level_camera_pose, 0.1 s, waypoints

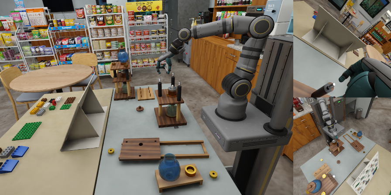R 76 311 895, -1 100 -5, -98 0 21, 22, tips 13 14 104, 13 62 105, 5 37 61. Base. Camera 615, -2 46 89, 100 5 0
R519578474499600495402500521022t500500500i500500500m500500500 B500500500

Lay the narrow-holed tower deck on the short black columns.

R514583465501600492400500494029t500496500i500506500 B500499500
